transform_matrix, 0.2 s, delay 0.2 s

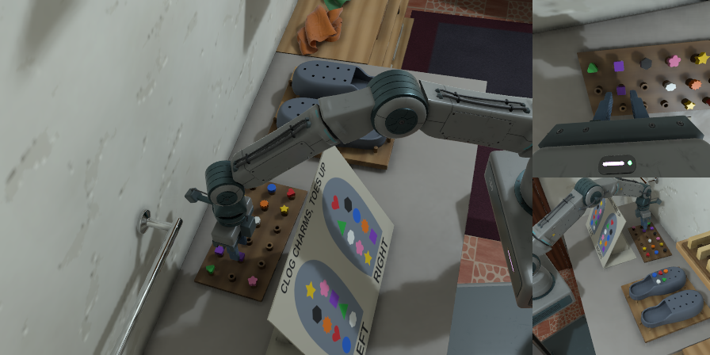R 733 65 61, 0 0 -100, -35 -94 0, 32. Base. Camera 564 863 1272, 7 -63 -77, -100 -1 -8
matrix: 0.939 -0.345 0.000 0.733 -0.345 -0.939 0.000 0.065 0.000 0.000 -1.000 0.061; gripper: 0.032
base: 0.000 0.000 0.000

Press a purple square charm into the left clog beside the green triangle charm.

matrix: 0.939 -0.345 0.001 0.733 -0.345 -0.939 0.001 0.064 0.001 -0.001 -1.000 0.043
